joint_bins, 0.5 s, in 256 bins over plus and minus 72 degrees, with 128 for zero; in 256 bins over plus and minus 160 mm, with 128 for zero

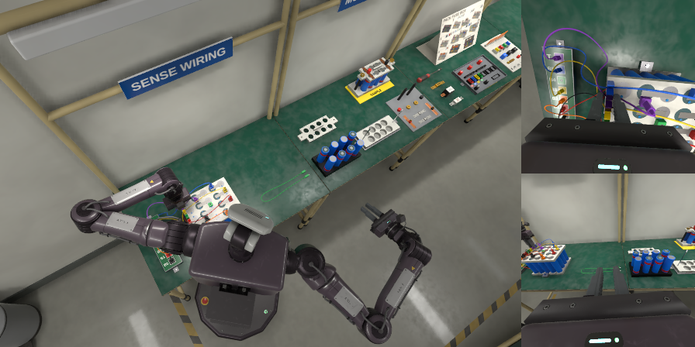R joints 111 129 -96 107 -64 52 -138, 347 -467 375, 66 67 -34, 71 -70 0, 18. L joints 11 93 -24 139 -79 -8 -1, 280 320 174, 0 0 -100, 67 -74 0, 18. Torso joints 753. Base. Camera -138 -26 1560, 43 1 -91, 16 -99 7

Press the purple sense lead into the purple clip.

128 128 128 128 128 128 128 42 130 138 139 136 126 143 135 43 128 128 128 128
